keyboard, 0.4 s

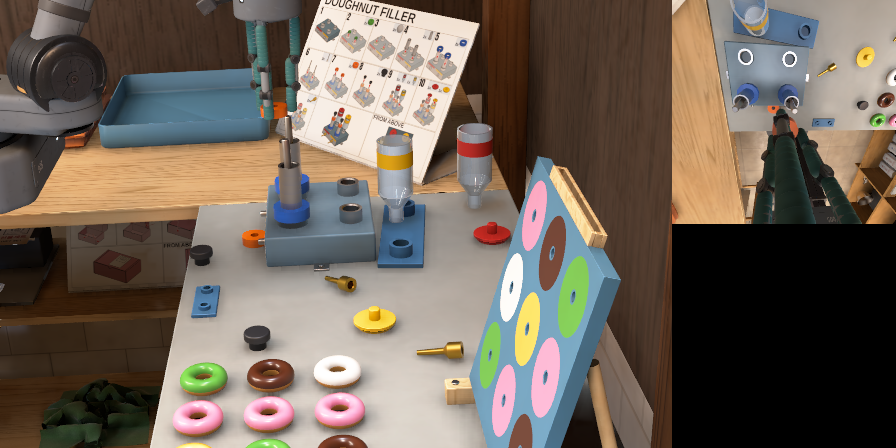R -118 527 1626, -1 100 -1, 73 0 -69, 39. Camera 764, -2 41 91, 100 4 0

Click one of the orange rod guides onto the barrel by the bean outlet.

> d12 f7 w77 x9
